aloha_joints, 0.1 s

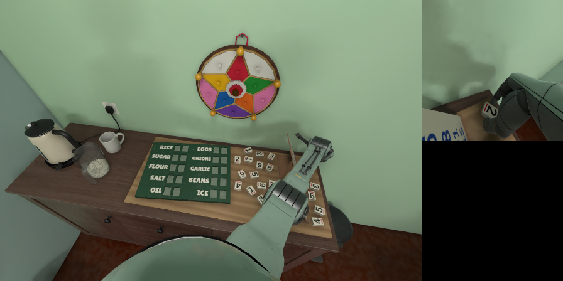R joints 57 48 38 -10 -49 29, 509 -673 36, 14 2 -99, 17 -98 0, 22, tips 19 27 148, 20 84 150, 8 53 90, -13 48 80. Torso joints 674. Base. Head -16 49. Camera 105 -22 832, 63 -19 -75, -28 -96 0
[1.003, 0.836, 0.656, -0.171, -0.849, 0.510, 0.19, 0.019, 0.027, 0.148, 0.020, 0.084, 0.150, 0.008, 0.053, 0.090, -0.013, 0.048, 0.080, 0.674, 0.000, 0.000, 0.000, -0.286, 0.850]

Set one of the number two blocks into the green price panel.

[1.002, 0.834, 0.659, -0.173, -0.849, 0.511, 0.19, 0.019, 0.029, 0.148, 0.020, 0.082, 0.150, 0.008, 0.052, 0.090, -0.013, 0.048, 0.080, 0.674, 0.000, 0.000, 0.001, -0.286, 0.850]
